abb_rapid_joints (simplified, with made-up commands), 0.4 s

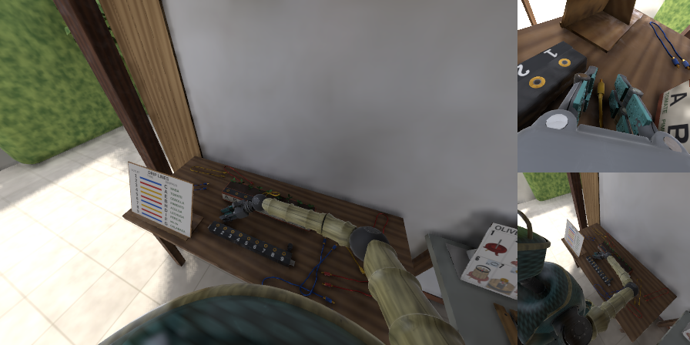R joints 61 2 82 75 -63 -34 113, 576 426 33, -30 80 -53, 94 35 0, 32. Torso joints 802. Base. Head 23 42. Camera 128 32 858, 69 29 -66, 39 -92 0
MoveAbsJ [60.8,1.9,82.4,75.2,-63.2,-33.7,113.2], v10, fine, tool0;
g_MoveTo 32.4;
Set_torso [801.9];
Set_base [0.0,0.0,0.0];
Set_head [22.9,41.7];

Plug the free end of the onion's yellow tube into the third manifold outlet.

MoveAbsJ [60.2,0.8,83.1,73.3,-62.1,-36.2,110.4], v20, fine, tool0;
Set_base [0.2,0.0,0.0];
